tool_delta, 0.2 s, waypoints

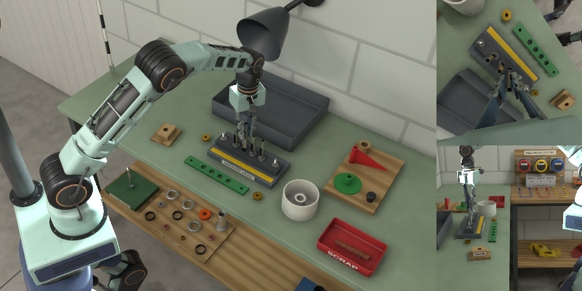R 79 1092 1129, 0 100 1, -91 0 -42, 15. Base. Camera 2025, -1 71 70, 100 1 0

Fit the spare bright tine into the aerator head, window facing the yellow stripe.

R500501506500500500494 B500500500
